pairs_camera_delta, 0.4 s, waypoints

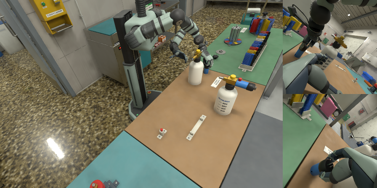R 491 -212 1131, 14 72 68, 51 54 -67, 31, tips 13 16 104, 20 61 105, 5 60 105, -8 34 53. L 275 -266 1145, -49 65 -58, -86 -26 44, 81, tips 13 21 98, 17 -100 98, 3 -99 99, -11 -100 96. Base. Camera 760, -15 -72 -68

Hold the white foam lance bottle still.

R: position x=+9 y=-45 z=-57 rotation rx=+5.2 ry=+1.2 rz=-0.6 grip=-15 thumb thumb_x=+2 thumb_y=+21 thumb_z=-6 index index_x=-1 index_y=-12 index_z=-3 middle middle_x=+0 middle_y=-12 middle_z=-4 ring ring_x=+0 ring_y=+0 ring_z=-3 | L: position x=+61 y=+1 z=+1 rotation rx=+0.5 ry=-0.2 rz=-0.2 thumb thumb_x=+0 thumb_y=+6 thumb_z=-4 index index_x=+0 index_y=-5 index_z=-4 middle middle_x=+0 middle_y=-6 middle_z=-4 ring ring_x=+0 ring_y=-6 ring_z=-4 | base forward=+0 left=+0 turn_left=+0.0
